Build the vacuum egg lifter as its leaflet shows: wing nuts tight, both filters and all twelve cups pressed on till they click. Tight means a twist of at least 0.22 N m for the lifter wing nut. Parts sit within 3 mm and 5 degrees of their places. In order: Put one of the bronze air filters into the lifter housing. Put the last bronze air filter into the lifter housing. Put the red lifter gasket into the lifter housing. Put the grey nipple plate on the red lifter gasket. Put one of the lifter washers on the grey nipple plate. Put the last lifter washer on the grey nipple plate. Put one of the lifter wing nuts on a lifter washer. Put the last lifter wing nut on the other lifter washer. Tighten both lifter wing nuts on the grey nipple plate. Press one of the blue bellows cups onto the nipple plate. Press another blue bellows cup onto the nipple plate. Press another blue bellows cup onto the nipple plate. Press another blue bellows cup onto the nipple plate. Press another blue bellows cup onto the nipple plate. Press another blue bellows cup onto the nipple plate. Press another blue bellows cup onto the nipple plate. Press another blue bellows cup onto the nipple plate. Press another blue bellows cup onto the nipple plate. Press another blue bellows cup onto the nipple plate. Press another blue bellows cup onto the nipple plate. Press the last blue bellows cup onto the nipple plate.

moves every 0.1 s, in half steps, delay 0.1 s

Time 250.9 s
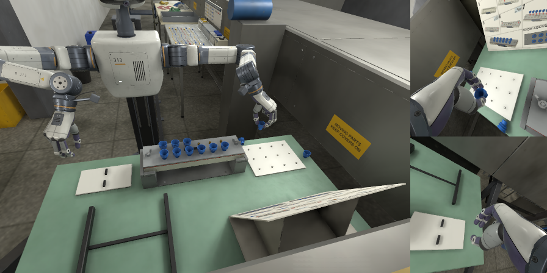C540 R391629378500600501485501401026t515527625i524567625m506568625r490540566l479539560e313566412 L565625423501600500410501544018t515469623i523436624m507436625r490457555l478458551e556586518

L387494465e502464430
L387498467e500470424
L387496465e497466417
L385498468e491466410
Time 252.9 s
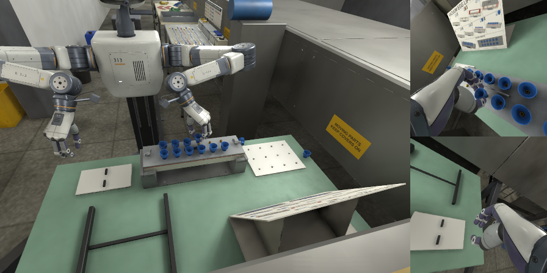C540 R391629378501600501485501401026t515527625i524567625m506568625r490540566l479539560e313567412 L500630404500600500410500544019t516470624i524436625m506436625r490457555l478458551e544571463

L506514501
L504514501
L502514501
L500514500t502475491i498512496
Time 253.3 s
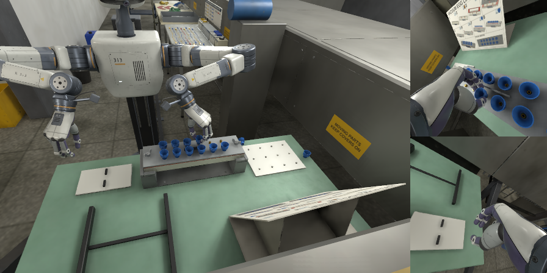C540 R391629378501600501485501401026t515527625i524567625m506568625r490540566l479539560e313567412 L501632404500600500410500544019t516470623i524436625m506436625r490457555l478458551e545572464

Lt502471488i498514495m500516493
Lt501476491i498511496m500514494
Lt501475491
Li498510497
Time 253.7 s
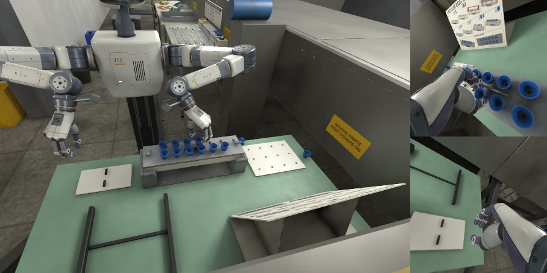C540 R391629378501600501485501401026t515527625i524567625m506568625r490540566l479539560e313567412 L501634404500600500410500544021t516472624i524436625m506435625r490457555l478458551e545573463

L500502500t501473491i498511497
L500506500t502472490
L500510500
Lt502468487i498513495m499517492
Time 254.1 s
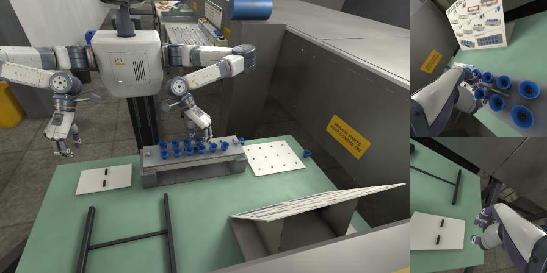C540 R391629378501600501485501401026t515527625i524567625m506568625r490540566l479539560e313567412 L501634404500600500410500544022t516472624i524436625m506435625r490457555l478458551e545573463

L500510500t503465484i498515494m499519491
L500514500t503461482i497517494m500521490
L500520500
L500526500
